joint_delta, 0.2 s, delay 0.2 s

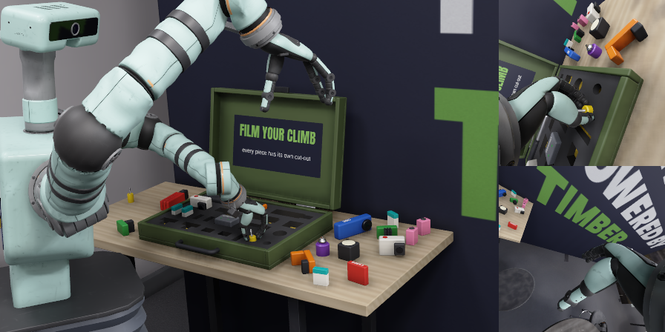R joints 22 121 19 87 149 -107 46, 376 -446 526, 0 0 -100, 100 0 0, 81, tips 13 -10 103, 18 89 104, 3 90 105. L joints 69 51 -79 108 68 -103 119, 500 184 57, -4 19 -98, -98 -20 0, 18, tips 12 -23 105, 17 -52 105, 3 -56 106. Torso joints 284. Base. Camera -65 -1540 780, 30 91 -29, 94 -33 -6

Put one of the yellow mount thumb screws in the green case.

R499501500499500501499500 L500500500499500501499511t501503499i500489500m500497499 B500500500
